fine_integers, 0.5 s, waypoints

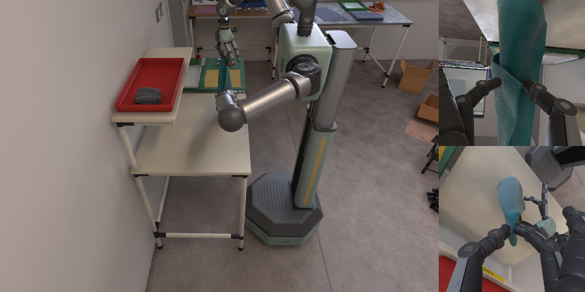R 404 -163 399, 0 -1 -100, -76 64 -1, 0, tips 0 -10 144, 23 78 145, 0 8 146, -23 78 145. L 393 -120 185, 0 -88 -47, 100 1 -1, 31, tips 0 26 145, 23 -99 133, 0 -23 146, -23 -97 134. Base. Camera 367 1243 1039, 4 -74 -67, -100 -3 -2
40352,-16304,39907,13227,-28464,160,0,0,-964,14404,2303,7830,14464,0,786,14634,-2303,7814,14482,39349,-11958,18528,15548,15707,-9392,3101,0,2555,14533,2303,-9862,13266,0,-2316,14621,-2303,-9710,13393,0,0,0

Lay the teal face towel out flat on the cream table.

40332,-16258,39930,13238,-28454,166,0,0,1345,13070,2303,7793,14480,0,-2755,12232,-2303,7790,14492,39250,-12286,18891,15540,15699,-9387,1526,0,1703,14473,2303,-10304,12831,0,-1563,14620,-2303,-10213,12916,19,18,2
